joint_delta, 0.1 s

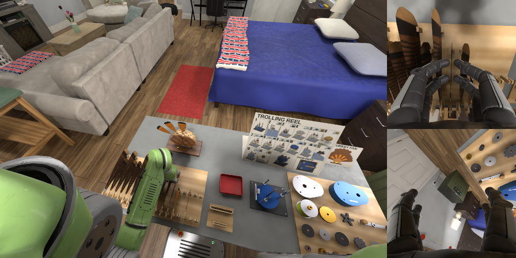R joints 80 -4 57 74 147 105 14, 179 -760 276, 11 -63 -77, 63 64 -44, 126, tips 18 -74 147, 18 74 147, -18 74 147, -18 -74 147. L joints -3 -52 61 92 140 118 -127, 342 186 71, 10 0 -99, -1 -100 0, 7, tips 19 12 146, 18 -11 146, -18 -12 147, -18 11 146. Torso joints 827. Base. Head 12 52. Camera 105 14 811, 60 13 -79, 21 -98 0

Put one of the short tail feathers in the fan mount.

Rt500500500i500500500m500500500r500500500 L500500499500501499500499t500499500i500501500m500501500r500499500 B500500500 E500500
